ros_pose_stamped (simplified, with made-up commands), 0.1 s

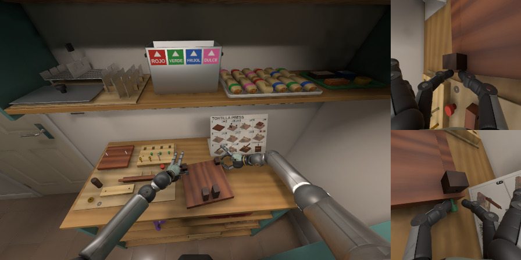R 667 -189 45, 36 73 -59, 86 -1 52, 18, tips 0 -17 143, 23 103 129, 0 19 146, -23 102 130. L 599 93 66, 69 -27 -67, -70 -5 -71, 7, tips 0 14 145, 23 -102 129, 0 -12 146, -23 -99 133. Base. Head 0 41. Camera 139 -2 797, 75 0 -66, 0 -100 0
right_pose: {position: {x: 0.6671, y: -0.1890, z: 0.0454}, orientation: {x: -0.554, y: -0.697, z: -0.446, w: 0.094}}
right_gripper: {position: 0.0178}
right_thumb: {thumb_x: 0.0000, thumb_y: -0.0167, thumb_z: 0.1435}
right_index: {index_x: 0.0230, index_y: 0.1028, index_z: 0.1289}
right_middle: {middle_x: 0.0000, middle_y: 0.0188, middle_z: 0.1462}
right_ring: {ring_x: -0.0230, ring_y: 0.1016, ring_z: 0.1302}
left_pose: {position: {x: 0.5989, y: 0.0925, z: 0.0660}, orientation: {x: -0.625, y: 0.666, z: -0.366, w: 0.176}}
left_gripper: {position: 0.0074}
left_thumb: {thumb_x: 0.0000, thumb_y: 0.0135, thumb_z: 0.1450}
left_index: {index_x: 0.0230, index_y: -0.1023, index_z: 0.1292}
left_middle: {middle_x: 0.0000, middle_y: -0.0115, middle_z: 0.1464}
left_ring: {ring_x: -0.0230, ring_y: -0.0987, ring_z: 0.1326}
base: {forward: 0.0000, left: 0.0000, turn_left: 0.000}
head: {pan: -0.001, tilt: 0.717}

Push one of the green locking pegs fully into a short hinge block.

right_pose: {position: {x: 0.6646, y: -0.1772, z: 0.0449}, orientation: {x: -0.552, y: -0.695, z: -0.449, w: 0.101}}
right_gripper: {position: 0.0265}
right_thumb: {thumb_x: 0.0000, thumb_y: -0.0248, thumb_z: 0.1465}
right_index: {index_x: 0.0230, index_y: 0.1029, index_z: 0.1288}
right_middle: {middle_x: 0.0000, middle_y: 0.0189, middle_z: 0.1462}
right_ring: {ring_x: -0.0230, ring_y: 0.1034, ring_z: 0.1283}
left_pose: {position: {x: 0.5991, y: 0.0858, z: 0.0661}, orientation: {x: -0.621, y: 0.669, z: -0.370, w: 0.173}}
left_gripper: {position: 0.0140}
left_thumb: {thumb_x: 0.0000, thumb_y: 0.0151, thumb_z: 0.1457}
left_index: {index_x: 0.0230, index_y: -0.1031, index_z: 0.1294}
left_middle: {middle_x: 0.0000, middle_y: -0.0161, middle_z: 0.1487}
left_ring: {ring_x: -0.0230, ring_y: -0.1036, ring_z: 0.1279}
